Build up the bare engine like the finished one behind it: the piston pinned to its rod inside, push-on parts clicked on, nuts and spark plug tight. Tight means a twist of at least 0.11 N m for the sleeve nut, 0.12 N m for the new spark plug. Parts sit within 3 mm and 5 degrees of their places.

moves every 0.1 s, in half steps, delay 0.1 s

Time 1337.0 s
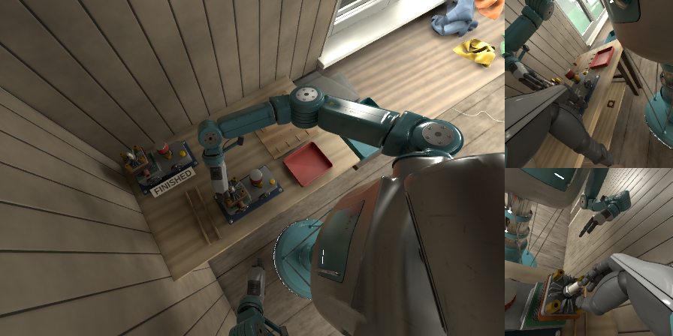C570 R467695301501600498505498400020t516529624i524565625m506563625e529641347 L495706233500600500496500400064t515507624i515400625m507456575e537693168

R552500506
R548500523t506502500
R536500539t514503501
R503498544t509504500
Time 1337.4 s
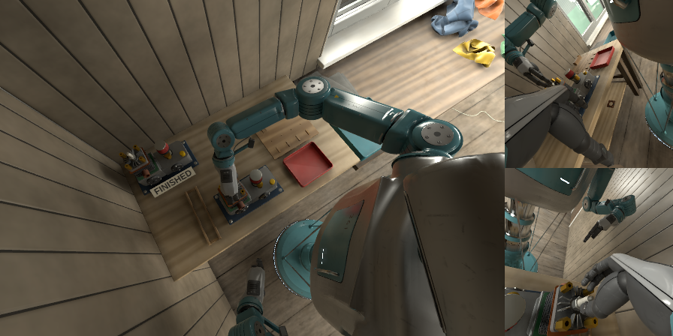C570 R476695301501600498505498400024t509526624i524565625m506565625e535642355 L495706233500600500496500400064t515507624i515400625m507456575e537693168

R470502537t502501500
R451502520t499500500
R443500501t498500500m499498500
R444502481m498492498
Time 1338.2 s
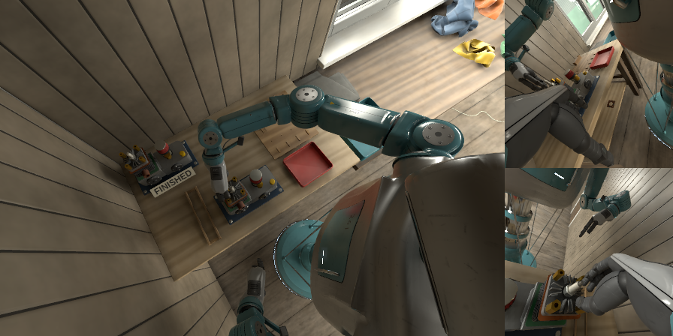C570 R467695303501600498505498400020t515529624i524565625m507563625e529641347 L495706233500600500496500400064t515507624i515400625m507456575e537693168

R550500504m500501500
R548500523t506502500
R536500539t514504500
R505498545
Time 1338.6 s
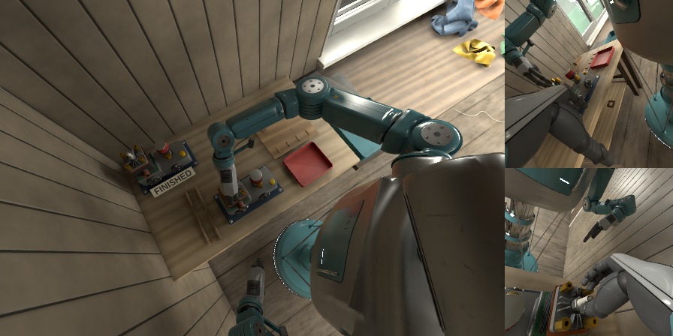C570 R476695301501600499505498400024t509525625i524565625m507565625e535642355 L495706233500600500496500400064t515507624i515400625m507456575e537693168

R470500537t502501500
R451502520t499500500
R443500498
R439502480
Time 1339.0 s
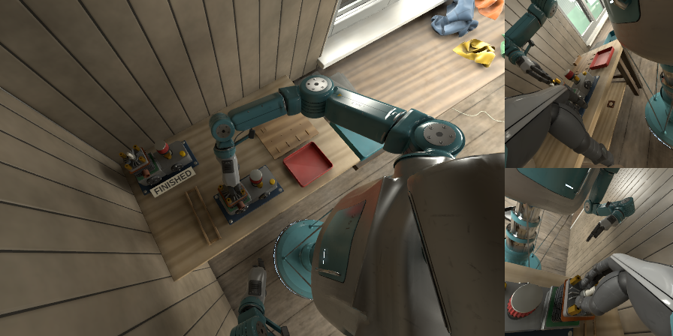C570 R476695308502600498506497400022t517529624i524565625m509568626e535642355 L496706233500600500496500400064t515507624i515400625m507456575e537693168

R463502463m498492498
R494500457m499498499e492496488
R528500461e512498517
R539500483m500501500
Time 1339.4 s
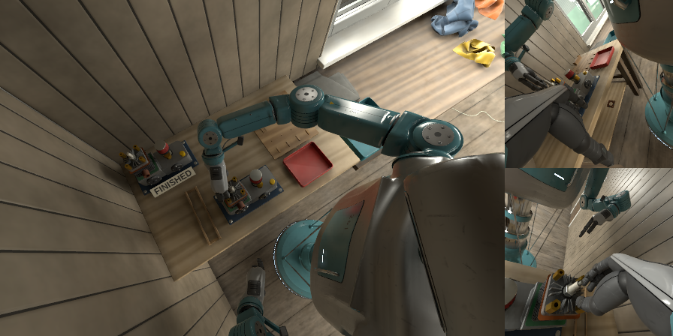C570 R467695301501600498505498400020t516529624i524565625m506564625e529641347 L495706233500600500496500400064t515507624i515400625m507456575e537693168

R525500517
R512502533
R506500525t507501501
hold
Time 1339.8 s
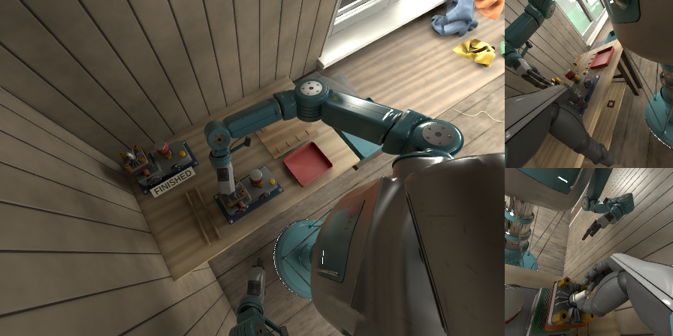C570 R472695302501600498505498400021t512528624i524565625m506565625e533641353 L495706233500600500496500400064t515507624i515400625m507456575e537693168

Rt500500501
Rt499500500
Rt499498499i500501500m500502500
R502500501500508500500
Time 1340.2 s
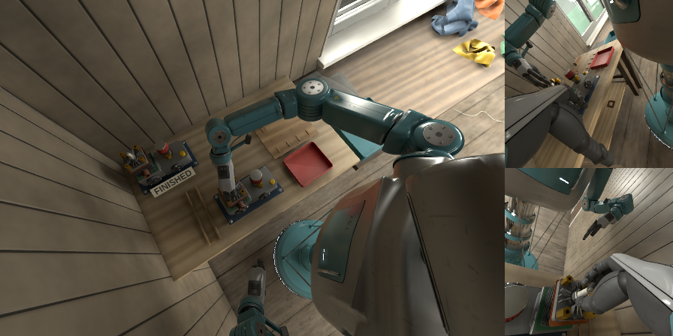C570 R472695304501600498505498400021t516529625i524565625m506565625e533641353 L495706232500600500496500400064t515507624i515400625m507456575e537693168

R500502500503518500500
R500506500503532500500t500499500i500501500
R501506498506546499500
R501510498506544499500
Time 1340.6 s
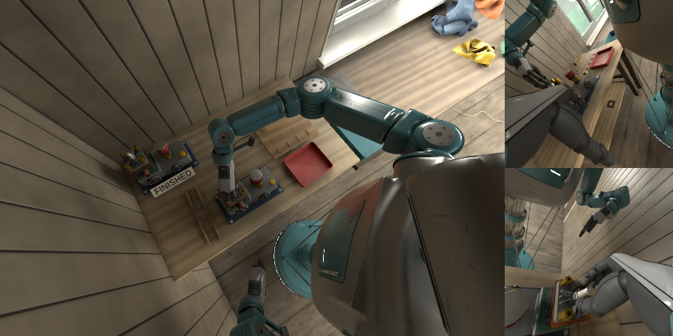C570 R472695304501600500492500400024t515527624i524566625m506567625e535641355 L495706233500600500496500400064t515507624i515400625m507456575e537693168

R500512500503530500500
R500512500500516500500e507498508
R500510500
R500506500
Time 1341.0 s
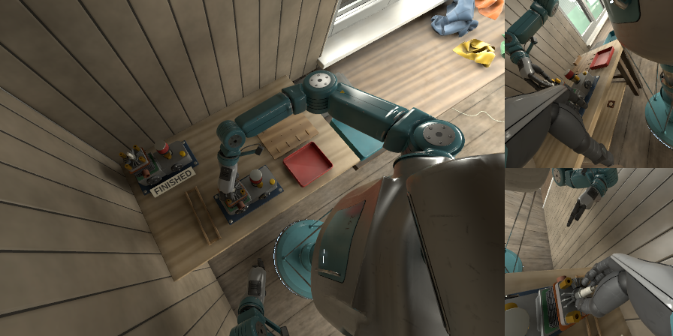C570 R472698304501600502469502405025t515527624i524566625m506567625e539641359 L495706233500600500496500400064t515507624i515400625m507456575e537693168

R500504500
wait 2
Rt500504500i500496500m500497500
hold
Rt500504500i500496500m500496500
